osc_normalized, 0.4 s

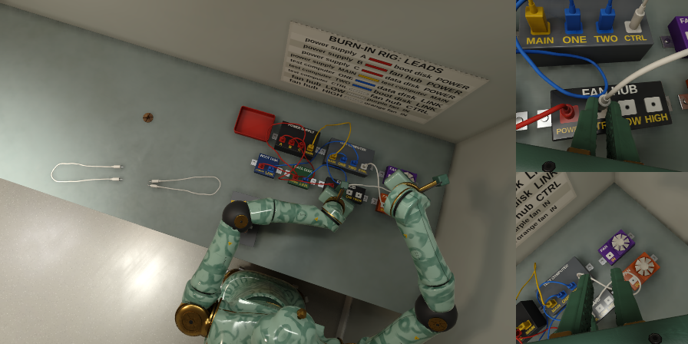R 651 -212 355, 49 -29 -82, -51 -86 0, 20. L 634 -99 66, 61 -20 -77, -31 -95 0, 11. Base. Camera 382 144 1272, 18 5 -98, 31 -95 1

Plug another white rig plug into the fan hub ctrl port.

[0.000, 0.000, 0.000, 0.000, 0.000, 0.000, 0.63, 0.000, 0.000, 0.000, 0.000, 0.000, 0.000, 1.00, 0.000, 0.000, 0.000]
